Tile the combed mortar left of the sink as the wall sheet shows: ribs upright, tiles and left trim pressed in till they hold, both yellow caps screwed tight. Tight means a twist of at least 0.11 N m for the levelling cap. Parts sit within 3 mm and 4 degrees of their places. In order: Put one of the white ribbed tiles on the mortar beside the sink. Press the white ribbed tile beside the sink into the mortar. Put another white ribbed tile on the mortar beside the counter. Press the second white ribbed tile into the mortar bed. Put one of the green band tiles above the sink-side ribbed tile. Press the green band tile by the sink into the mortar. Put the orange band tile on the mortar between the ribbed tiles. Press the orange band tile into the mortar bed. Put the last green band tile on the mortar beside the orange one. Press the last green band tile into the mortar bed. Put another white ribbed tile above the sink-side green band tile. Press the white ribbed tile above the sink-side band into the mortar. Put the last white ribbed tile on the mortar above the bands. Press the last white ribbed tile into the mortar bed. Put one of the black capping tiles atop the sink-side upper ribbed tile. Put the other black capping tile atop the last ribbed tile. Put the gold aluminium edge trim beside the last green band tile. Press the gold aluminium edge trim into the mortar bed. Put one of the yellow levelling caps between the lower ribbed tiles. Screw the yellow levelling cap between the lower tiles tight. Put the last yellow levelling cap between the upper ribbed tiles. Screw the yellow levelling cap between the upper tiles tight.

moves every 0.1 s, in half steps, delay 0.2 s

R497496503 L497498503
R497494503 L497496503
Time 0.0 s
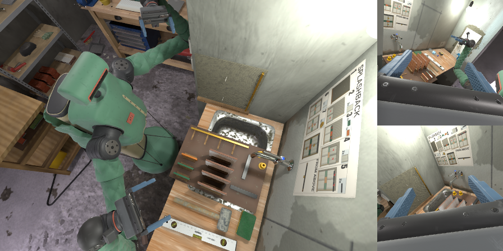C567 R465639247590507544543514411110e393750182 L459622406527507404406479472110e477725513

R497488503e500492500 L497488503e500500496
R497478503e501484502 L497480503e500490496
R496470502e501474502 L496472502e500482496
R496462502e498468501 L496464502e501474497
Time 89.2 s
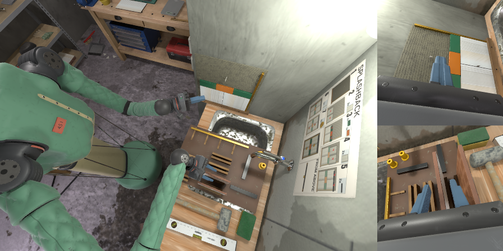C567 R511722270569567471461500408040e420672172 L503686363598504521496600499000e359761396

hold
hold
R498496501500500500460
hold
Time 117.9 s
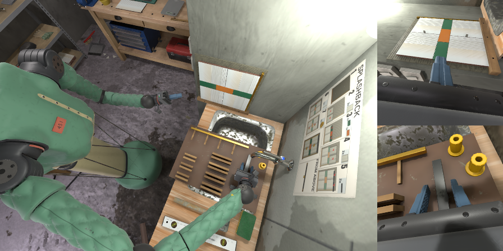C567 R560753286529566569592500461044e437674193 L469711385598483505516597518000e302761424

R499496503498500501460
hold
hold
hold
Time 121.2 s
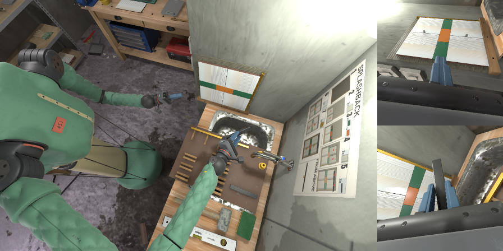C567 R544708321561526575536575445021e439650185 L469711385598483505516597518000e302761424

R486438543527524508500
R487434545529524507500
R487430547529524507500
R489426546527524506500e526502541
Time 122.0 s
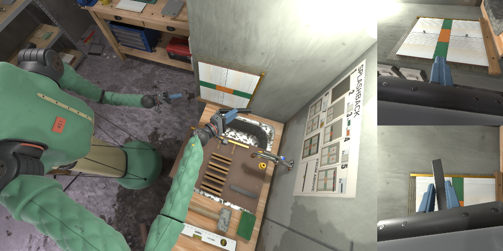C567 R539681340583508555509596474021e448644197 L469711385598483505516597518000e302761424

R510426579526524504500e545506596
R518440588521520504500e546508607
R527454589514514503500e539508607
R528466581509508501500e531508598
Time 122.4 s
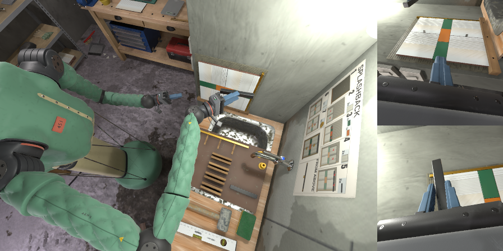C567 R540665355592501540502600493021e456644214 L469712386598483505516597518000e302761424

R522480562e521504576 Le509498501
R512492532
R503494507
hold
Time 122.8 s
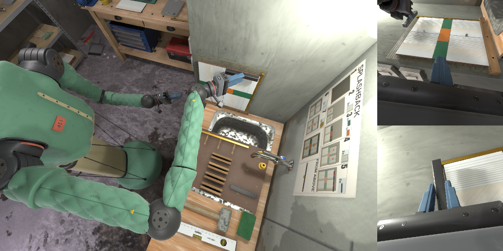C567 R547658372594500533500600500021e462644232 L469712386598483505516597518000e302761424

R496496495
hold
hold
R499498498
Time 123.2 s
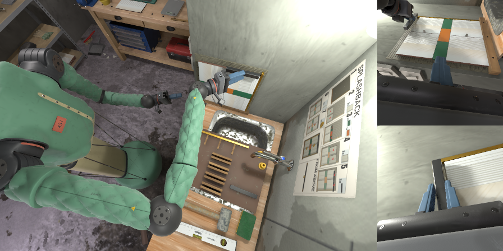C567 R547658374594500534500600500021e463644234 L469711386598483505516597518000e302761424

R498498496
hold
hold
R497496497
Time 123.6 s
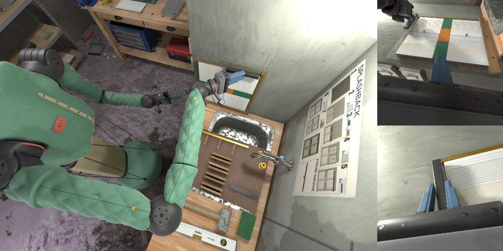C567 R547658374594500534500600500021e463644234 L469712386598483505516597518000e302761424

hold
R499498503
R503500507500502500500
R505500511
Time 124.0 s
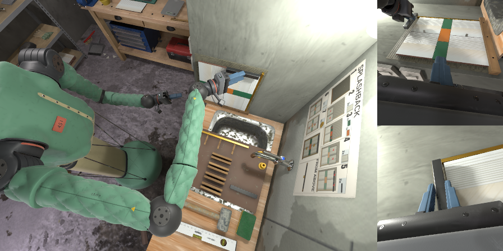C567 R547658373594500534500600500021e463644234 L469712386598483505516597518000e302761424

R506498513
R505498511
R504498505501500497500
R503498503
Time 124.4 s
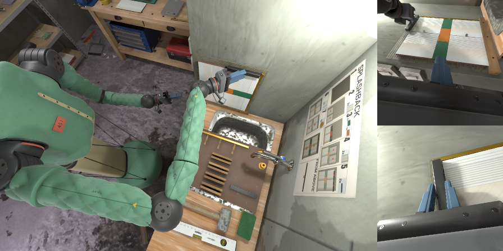C567 R549659376594500533500600500021e463645237 L469712386598483505516597518000e302761424

R502496506
R499496509
R499496513500500500500
R500496515
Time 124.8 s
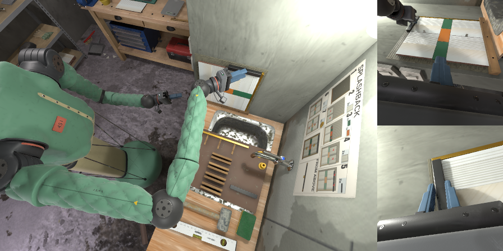C567 R550659377595499532501600500021e464646238 L469712386598483505516597518000e302761424

hold
hold
hold
R498498505500498500515
R497498497
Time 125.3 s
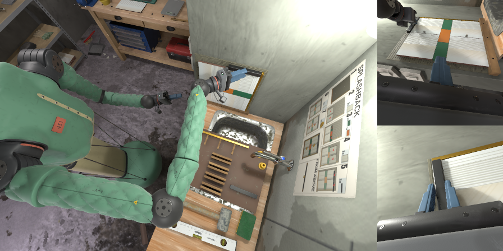C567 R550659377595500532500600500021e464646240 L469711385598483505516597518000e302761424

R497498497
R493498494e501500502
R479496476e496498480
R463494455e490504461
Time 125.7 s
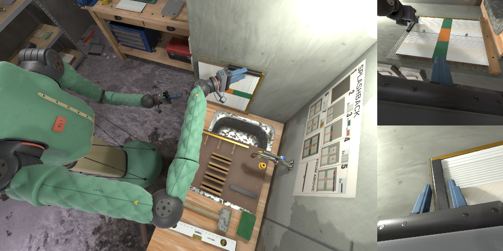C567 R550660377595500533500600500036e464646239 L469712386598483505516597518000e302761424

R459494450e487506455
R464496457e490504465
R479498476
R493496494
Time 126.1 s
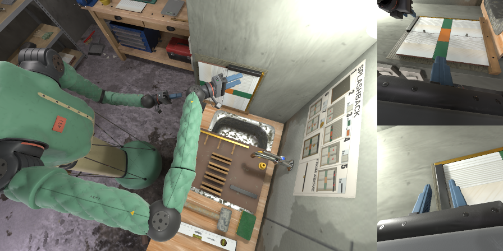C567 R543659369594500533500600500036e462645230 L469712386598483505516597518000e302761424

hold
hold
hold
hold
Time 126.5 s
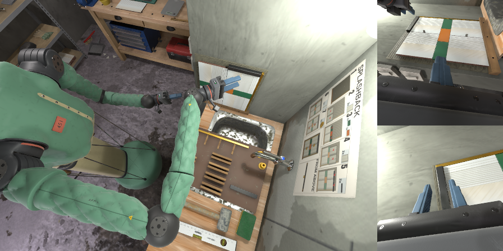C567 R542659367594500533500600500036e461645227 L469712386598483505516597518000e302761424

hold
R497494497
hold
hold
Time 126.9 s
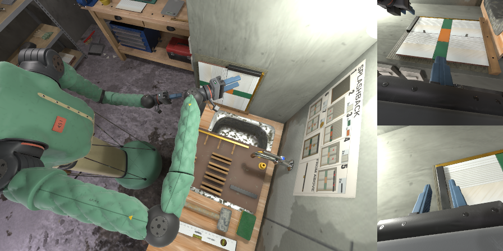C567 R542659367594500533500600500036e461645227 L469712386598483505516597518000e302761424

hold
R496516471489500505508
R496536441478500509500e487478455
R498546418472500512500e482468442
R497552412469500513500
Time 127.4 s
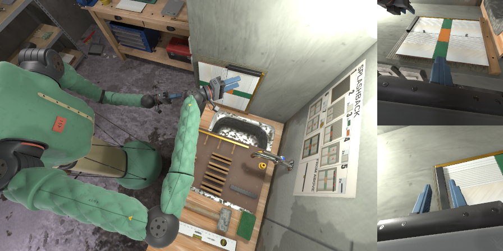C567 R542661365594502533499600496036e460644225 L469712386599483505516597518000e302761424

R498552409467500514500
R498556409465500515500e478464449
R497554412466500517500e481458456
R497554412466500517500
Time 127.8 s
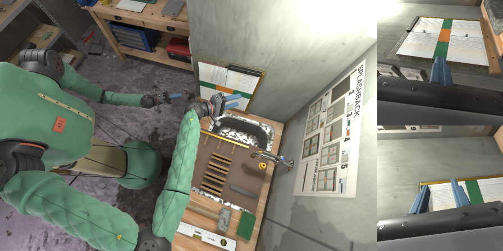C567 R542672346594518530490596474044e455637211 L469711386598483505516597518000e302761425

R498554409465500515500
R497552412465500515500
R496554408465502515500e485466476
R496552410467500514500 Le507498495
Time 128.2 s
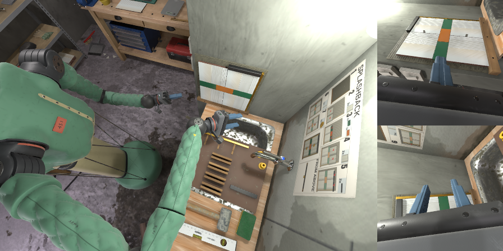C567 R542685327591535524480584450044e450629200 L469711386598483505516597518000e303761425

R496550410468500516500
R496556408466500517500e487480484
R498546414465500515500e492468492
R496554410465500515500e497480497
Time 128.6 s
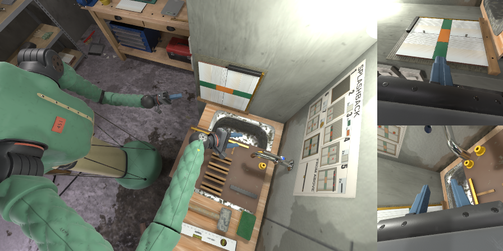C567 R542698306586550512472566430044e445624192 L469712385599483505516597518000e302761424

R496550410467502514500e497484497 Le508498499
R494550409467502514500e494506492
R494548409465500515500e492524486
R496550408465500515500e490540481
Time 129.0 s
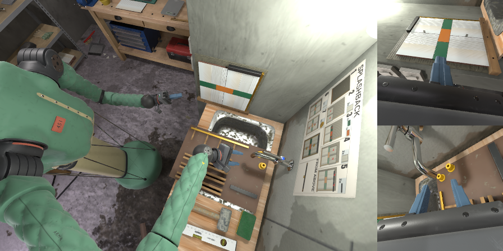C567 R542710286580560498466543416044e442618189 L469712386598483505516597518000e302760424

R499554411467500514500e495544489
R501562417469500513500
R512568427474500511500e507544506
R518576445482502508500e509562511
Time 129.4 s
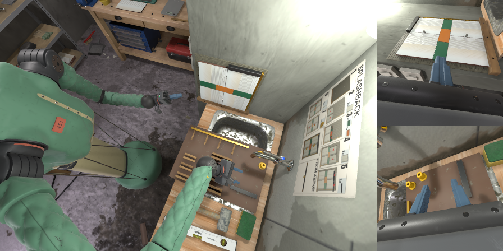C567 R542722265573566482463516408044e439624184 L469711385598483505516597518000e302761424

R519570464489502505500e515556520
R518554481 Le512502502
R510530493
hold
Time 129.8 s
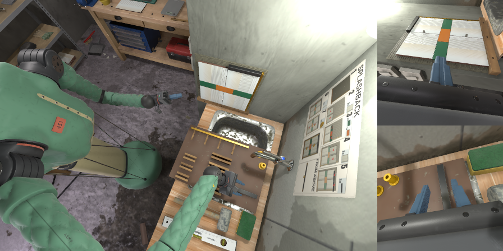C567 R546738252569567472462500407044e440634185 L469712385599483505516597518000e302761424

hold
hold
hold
hold
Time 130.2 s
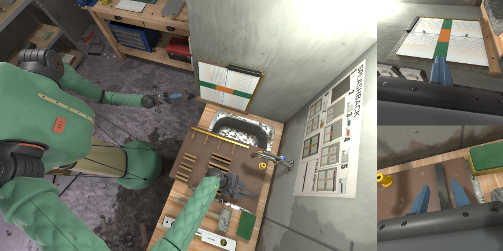C567 R548742251569567472462500407044e440636186 L469711385598483505516597518000e302761424

R499498503
R500498504
hold
R497496503
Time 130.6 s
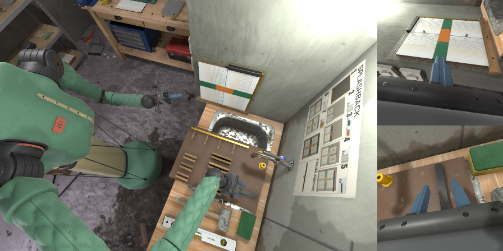C567 R548742251569567472462500407044e441636186 L469712385598483505516597518000e302761424

hold
hold
R507520497
R517542493
R517544495
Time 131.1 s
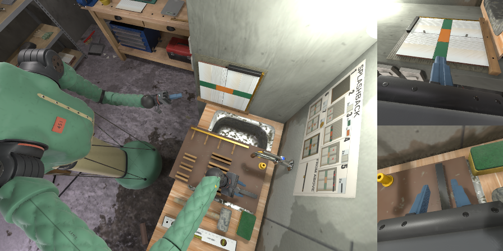C567 R548742252569567472462500407044e441636186 L469711385598483505516597518000e302761424

R514534496
R506516499
R500502500
hold
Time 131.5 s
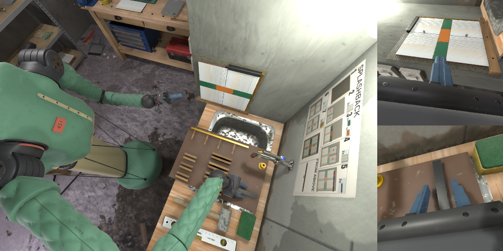C567 R552752250569567472462500408044e443642190 L469712385599483505516597518000e302761424

R496496502500500500460
R498496501500500500460
R498498501500500500460
R498498501500500500475
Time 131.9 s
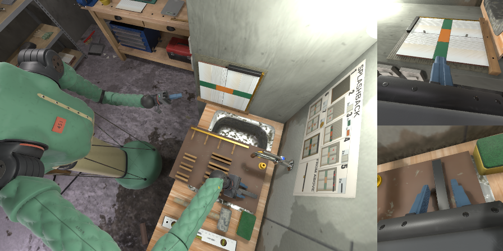C567 R552753250569567472462500407044e443643190 L469711385598483505516597518000e302761424

hold
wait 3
R490460507e503480501
R482422514501500497500e495460489
R474404537510500493500e491462484
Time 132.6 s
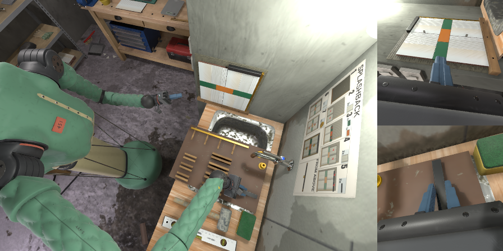C567 R552753250569567472462500407021e443643190 L469712385598483505516597518000e302761424

R468416562518500492500 Le512502502
R465424580526500489500
R464434589529500487500
R465436596533500486500
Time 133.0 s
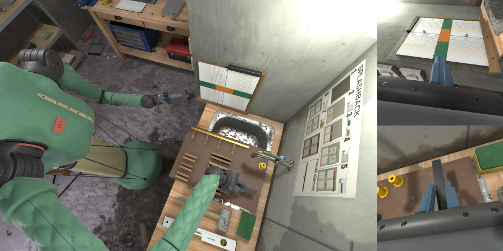C567 R547736257571567477462509408021e440634185 L469711385598483505516597518000e302761424

R464440594533500486500e500508500
R461438593533500486500e505504507
R462436595533500486500
R461436597533498486500
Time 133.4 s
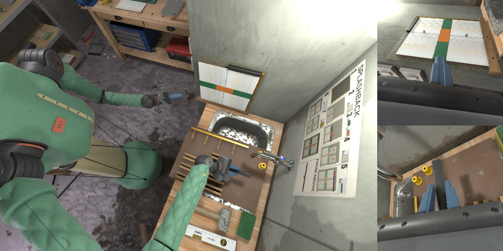C567 R539723277577563492464534413021e438635182 L469712386598483505516597518000e302761424

R462438595530498485500
R463436592530500485500
R462436595533500486500e517522525
R462436590533500486500e519520529 Le508500499
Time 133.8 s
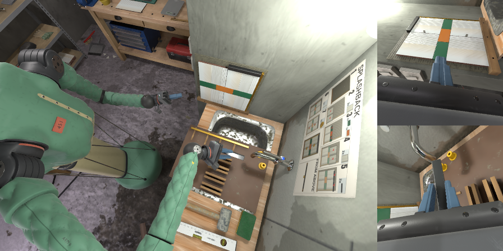C567 R531709297583555507469557424021e439638184 L469711385598483505516597518000e302761424

R461434593533500486500e522522530
R459436593532500484500e525528537
R461432593532500484500
R462436590533500486500
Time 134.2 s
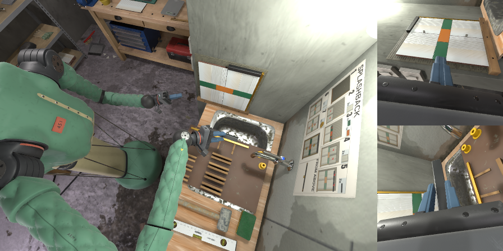C567 R523696317588543519475577441021e442642189 L469712385598483505516597518000e302761424

R459434593533498486500
R462436590530500485500e530534561
R462436590530500485500e533526566
R465436596530500485500e534532575
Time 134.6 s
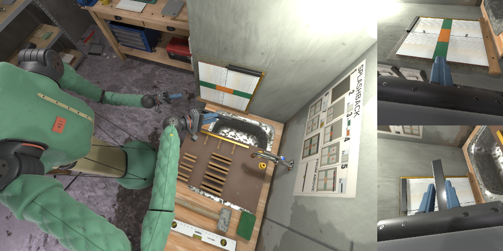C567 R515682337592528528484591463021e448649198 L469712386598483505516597518000e302761424

R472440597529500487500e533534582
R482446599526500489500e532528591 Le510500502
R491448602523500488500e533522597
R505456602518500490500e531518602
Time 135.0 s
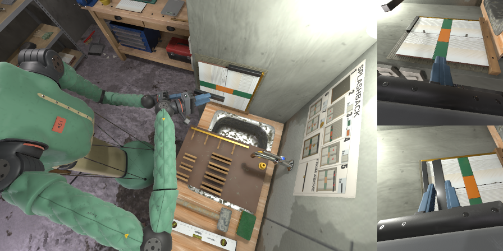C567 R508669357594512532493599485021e455655214 L469712386598483505516597518000e302761424

R515464600513500494500e527510599
R520476583507500497500e520504583
R522484562
R513490529501498497500
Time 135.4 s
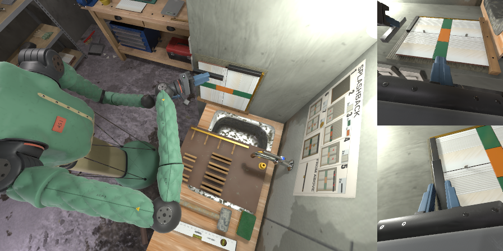C567 R509660380594501533499600499021e461658236 L469712386598483505516597518000e302761424

R502494506
hold
R496496495
hold
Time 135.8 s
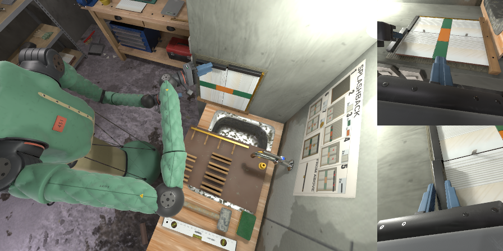C567 R512658389594500534500600500021e463658244 L469712386598483505516597518000e302761424

hold
hold
R496496495
hold
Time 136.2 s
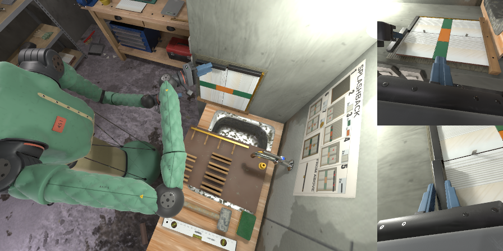C567 R512658388594500534500600500021e463658244 L469712386598483505516597518000e302761424

hold
hold
hold
R503498503
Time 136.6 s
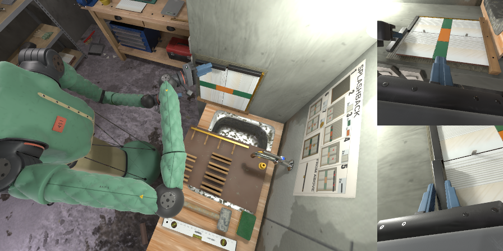C567 R512658388594500534500600500021e463658244 L469712386598483505516597518000e302761424

R507500506
R508500508501500502500
R508500508
R504498505
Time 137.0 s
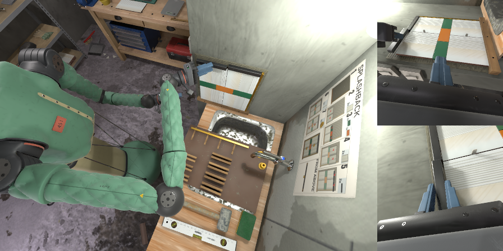C567 R513659389594500534500600500021e463658245 L469712386598483505516597518000e302761424

R501498502
R500498504
R499496509
R500496511
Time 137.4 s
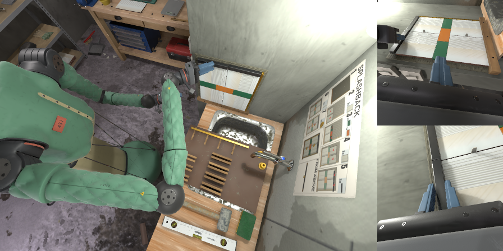C567 R515659391594500534499600500021e463659247 L469712386598483505516597518000e302761424

R500496515
hold
hold
hold
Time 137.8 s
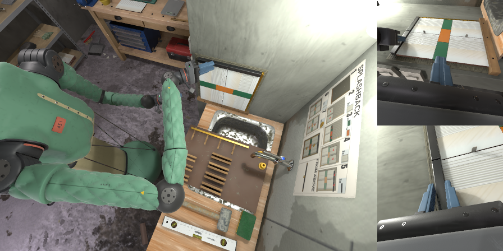C567 R515659392595500533499600500021e463659248 L469711385598483504516597518000e302761424

R500496504500498500515
R498496496e500494489
hold
R492496492
R477496473
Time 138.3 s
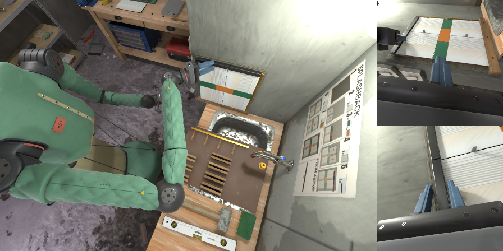C567 R515659392594501533499600500036e463659248 L469712386598483505516597518000e302761424

R462496453
R460496447
R467496458
R479498476e496498480
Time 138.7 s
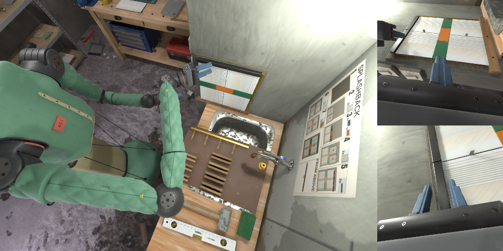C567 R511659387594501534499600500036e462659242 L469712386598483505516597518000e302761424

Re500496496
hold
hold
hold
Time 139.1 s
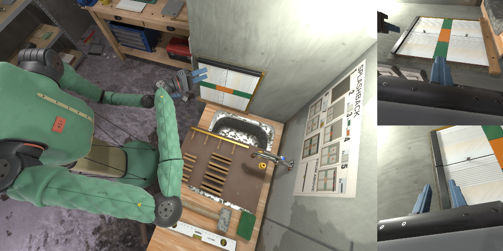C567 R506659381594500534499600500036e462659237 L469712386598483505516597518000e302761424

hold
R496496495
R495496493
R498496494
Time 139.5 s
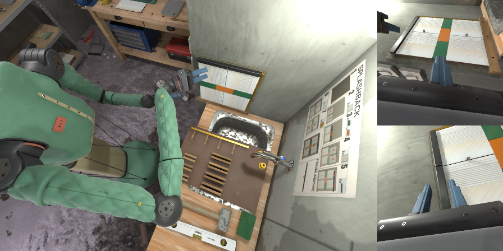C567 R507659381594501534499600500036e461659237 L469712386598483505516597518000e302761424

hold
hold
hold
R499522483485500506497
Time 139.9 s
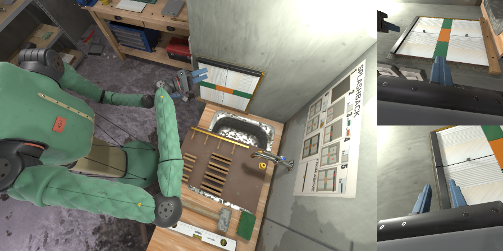C567 R507659381594501534499600500036e461659237 L469712386598483505516597518000e302761424

R504546468471500513497
R505554461467498514500
R504556459466498517500e497470473
R504554459466500517500e499466477
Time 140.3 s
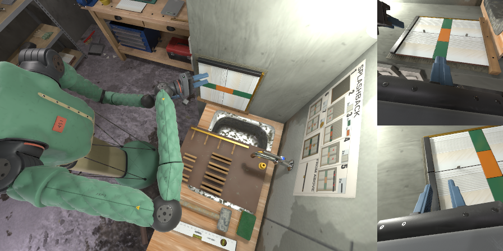C567 R508666377594511533494599486033e461657234 L469712386598483505516597518000e302761424

R503554462464500518500
R505556461464498518500
R505556461466498517500
R503554462465500515500
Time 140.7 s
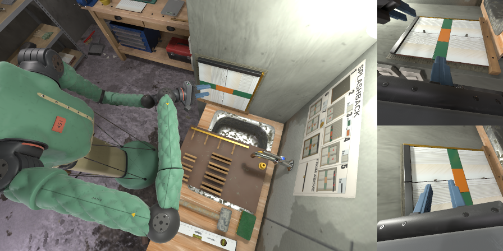C567 R509679368591530528482590460033e461650228 L469712386598483505516597518000e302761424

R502552460465500515500e502474495
R504554459466500517500e503476501
R504550459466500517500e503480501
R502554458464500518500e503486507
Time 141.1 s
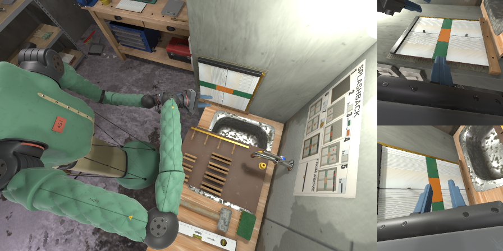C567 R511692359587546519474574438033e460645226 L469712386598483505516597518000e302761424

R502552458466500517500e503486507 Le510500502
R504552459466498517500e504490509
R504554459466498517500e505490511
R502552458465500515500
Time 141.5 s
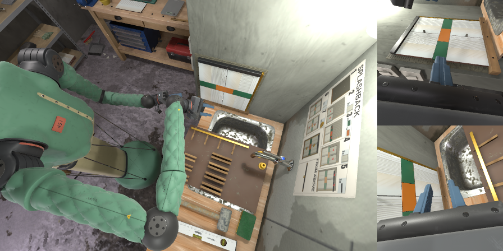C567 R512704350580560505466552421033e461641226 L469712386598483505516597518000e302761424

R502550458465500515500
R505558456466500517500
R510564457468500516500
R514580457469500513500
